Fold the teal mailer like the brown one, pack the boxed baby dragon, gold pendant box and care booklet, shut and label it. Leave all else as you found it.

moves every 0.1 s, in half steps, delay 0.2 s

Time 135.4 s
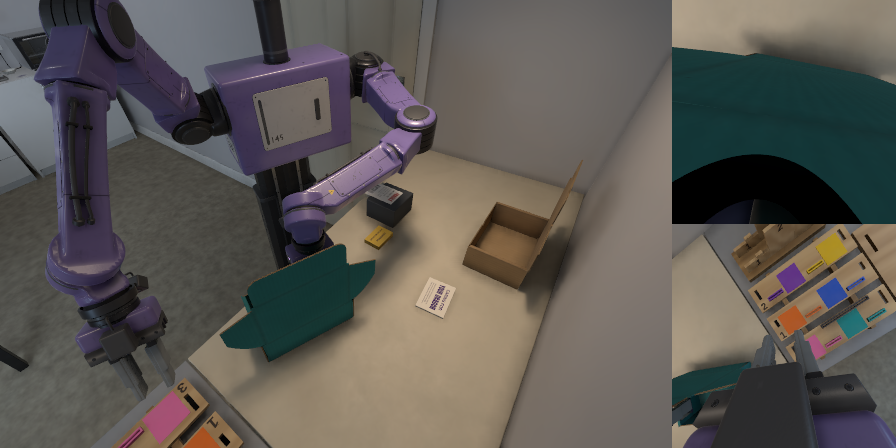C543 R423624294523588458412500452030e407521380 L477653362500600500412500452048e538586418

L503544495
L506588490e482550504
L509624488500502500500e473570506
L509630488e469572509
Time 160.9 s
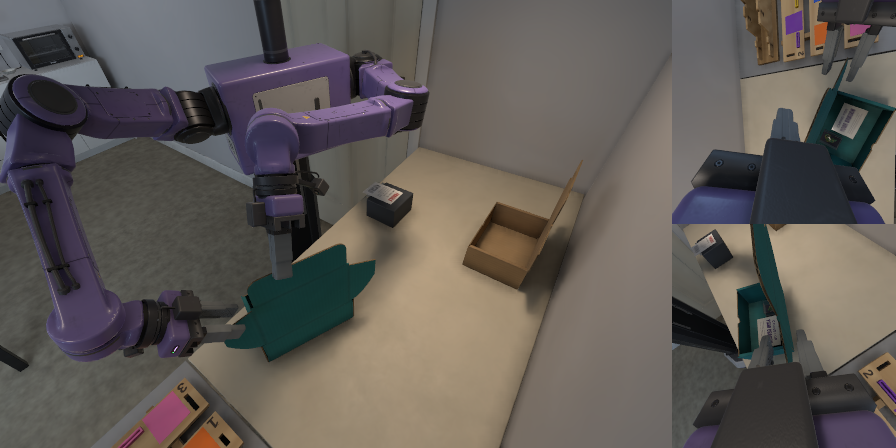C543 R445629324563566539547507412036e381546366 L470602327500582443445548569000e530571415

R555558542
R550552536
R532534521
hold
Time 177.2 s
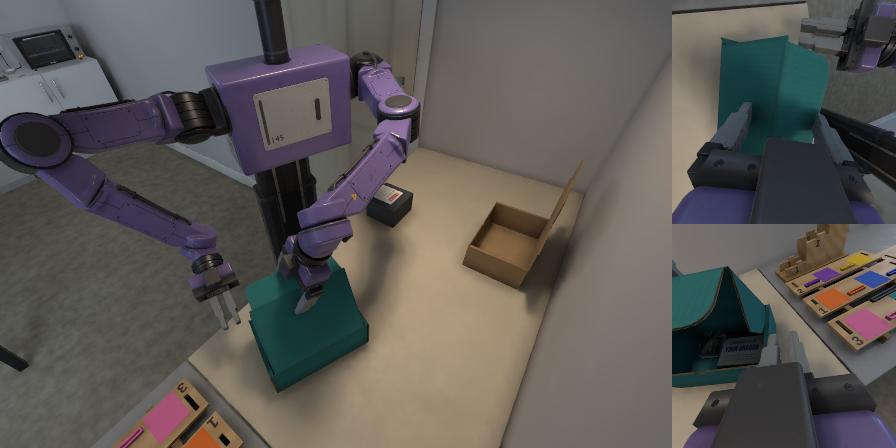C543 R433653336546541421414499450016e364559369 L466636346460591509454472584088e527579415

L489524515469500483500
L491522512467500483497
L494522510470500485500
L496522507470500485493
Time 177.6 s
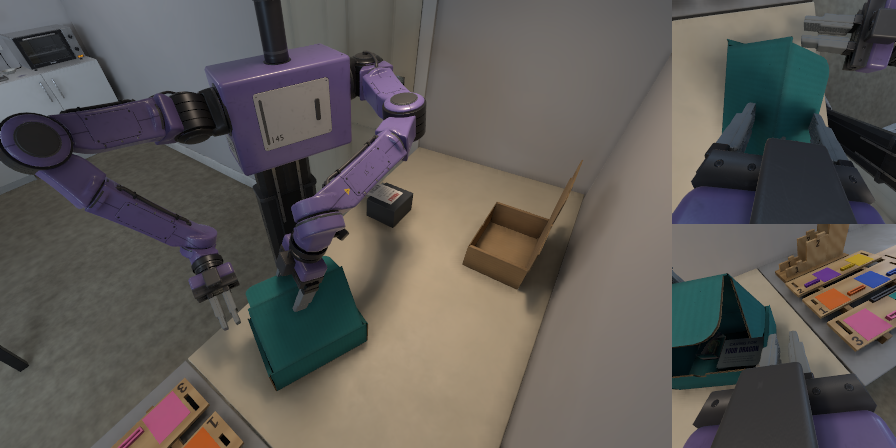C543 R433653336546541421414499450016e364560369 L465639347467594497453486587076e533576416

L497528505465500482500
L499532504460500479493e511478504
L500534502458500477500
L500534502460500477493
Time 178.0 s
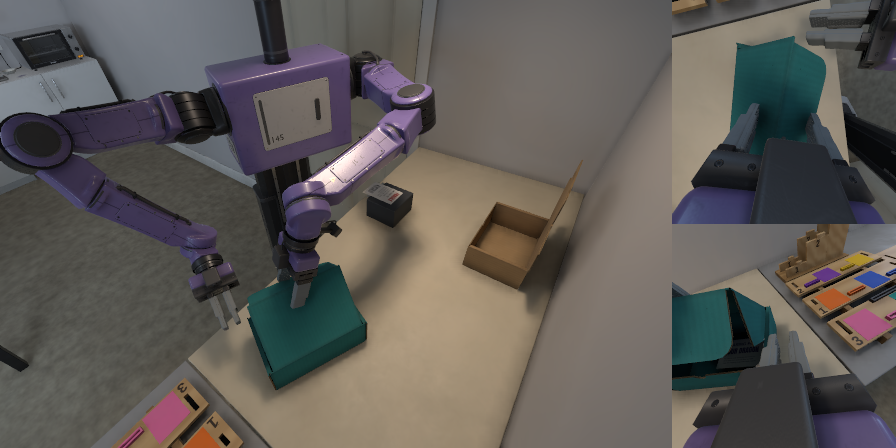C543 R433653336546541421414499450016e364560369 L464642348476595479452507587064e536572417

L502532500462500478500
L500528500467502481500
L500520498476502487500
hold
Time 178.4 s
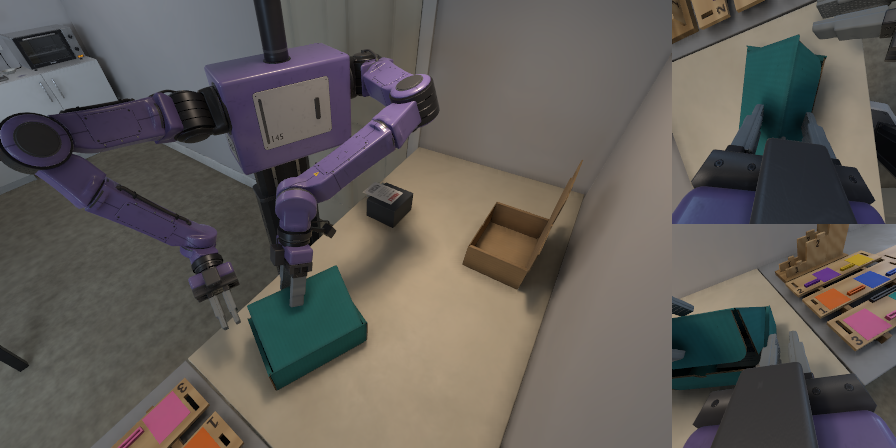C543 R432653336546541421414499450016e364560369 L464647348488590458455533583056e534568417

hold
hold
hold
L499516502488498493500
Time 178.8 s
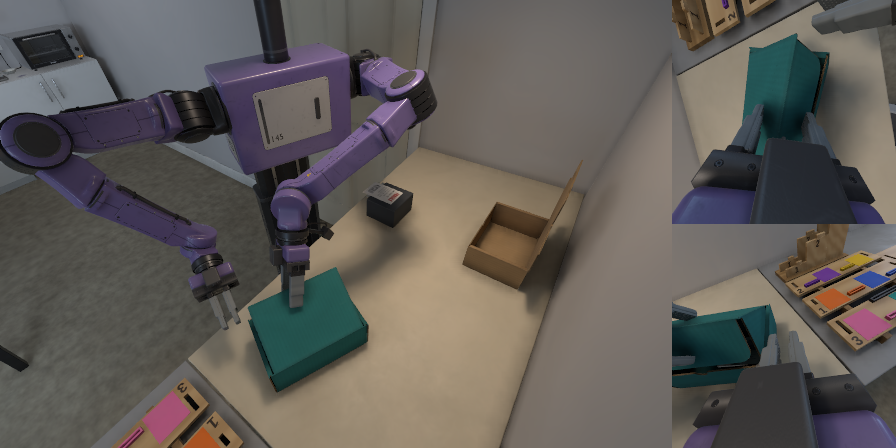C543 R432653336546541421414499450016e364560369 L464649348491587451457541580056e533567417

L497528507476498487500e480506494
L494536510474498486500
L496532509479500489506
L494524510498500499500
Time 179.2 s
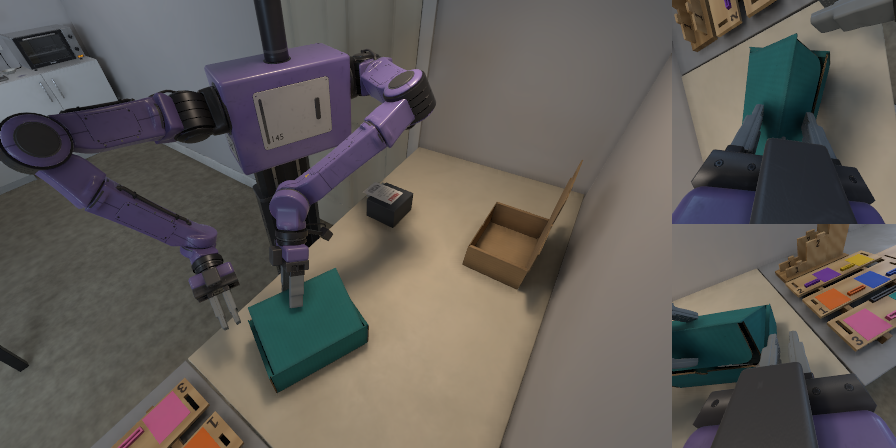C543 R433653336546541421414499450016e364560369 L464652349495583445458548577057e531568416

L495514512514500507511
L493508512526500514500
L493506512533500519504
L493512514538500522500
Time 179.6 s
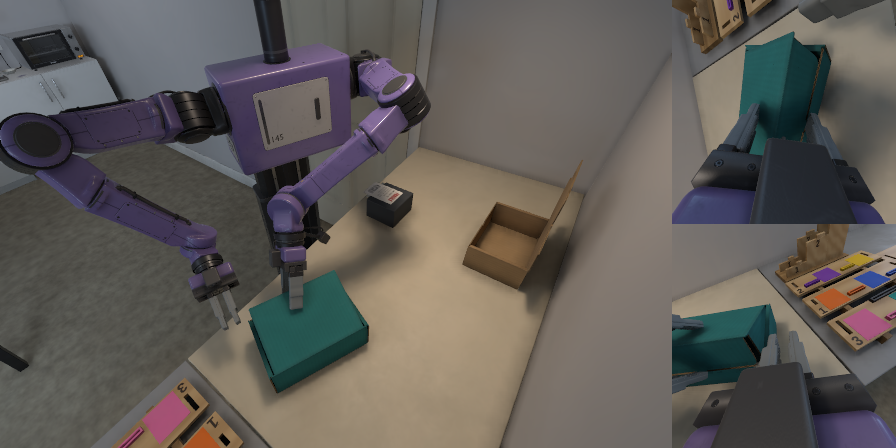C543 R433653336546541421414499450016e364560369 L463655351496582443459550576068e530569416

L491516514540500523500e521536503
L493522514542500523500
L494522510540500523500
L497522505540500521500
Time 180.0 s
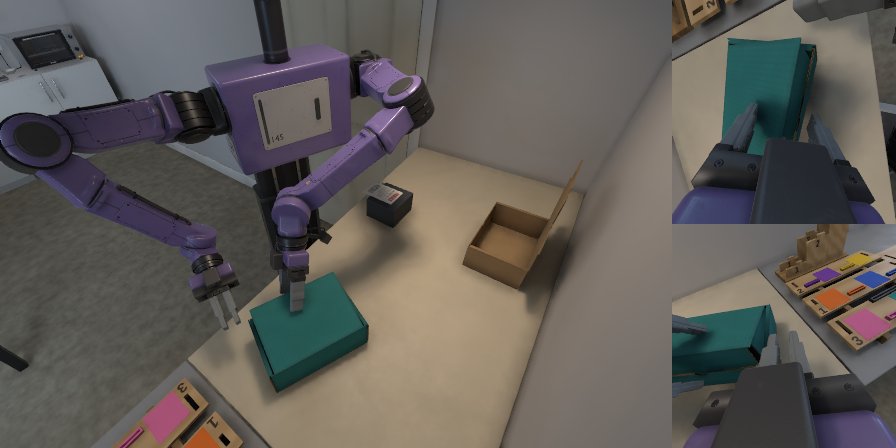C543 R432653336546541421414499450016e364560369 L462657353486591461454529584073e533573416

L499520502538500522500
L498516500528500516500
L500512500
L500508500
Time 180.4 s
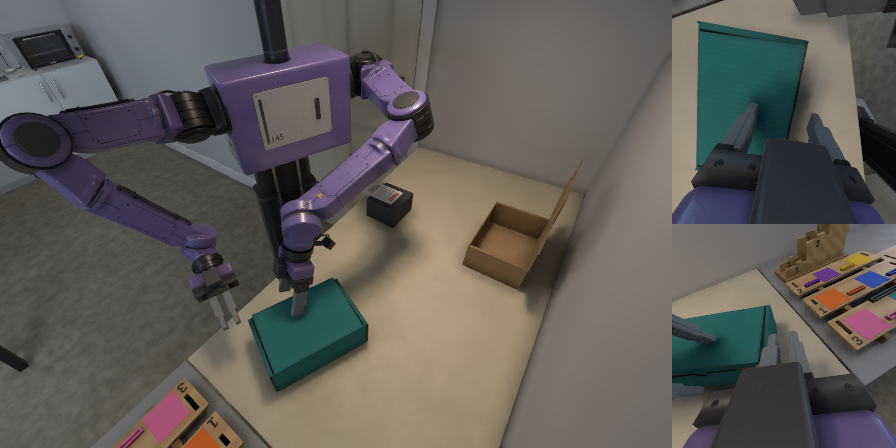C543 R433653336546541421414499450016e364560369 L461660354477595478452508587072e534579416

L500500500502500501494
L501470498
L501440496e508474500
L503438495
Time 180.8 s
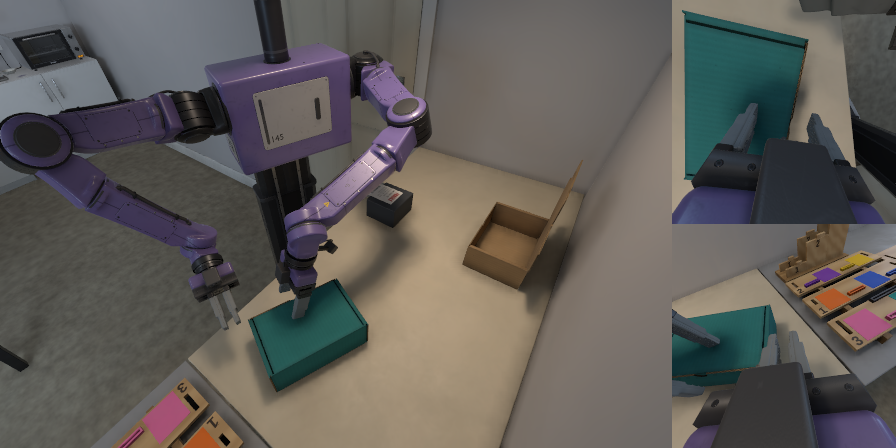C543 R433653336546541421414499450016e364560369 L461661354473595485452500588066e534581416

hold
hold
hold
hold
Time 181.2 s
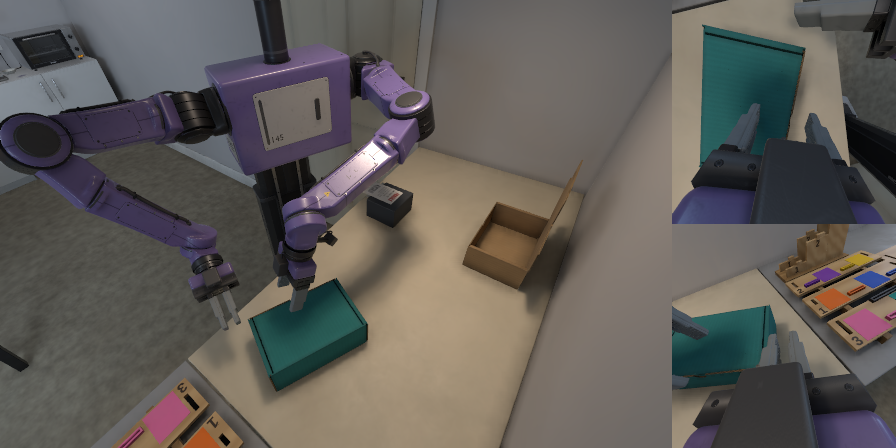C543 R433653336546541421414499450016e364560369 L461653353473595485452500588066e535577417

hold
hold
hold
B494500504
B483500510
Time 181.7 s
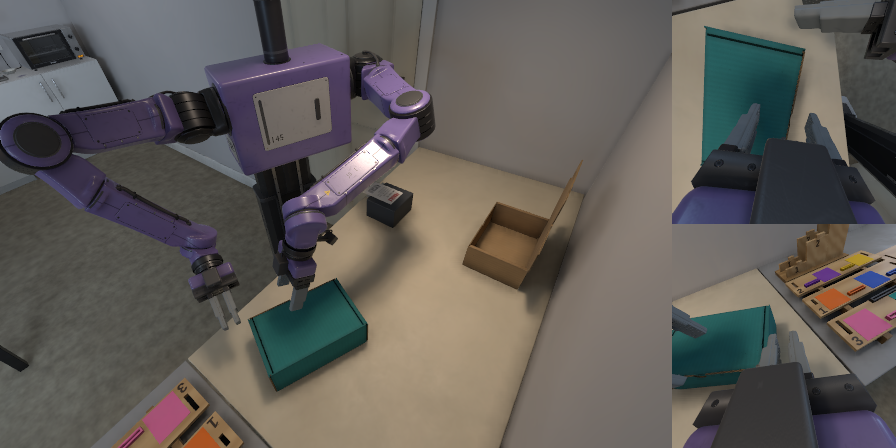C543 R433653336546541421414499450016e364560369 L461652353473595485452500588066e535577417

B469500518
B458499524
B448499530
R499496506 B441498533
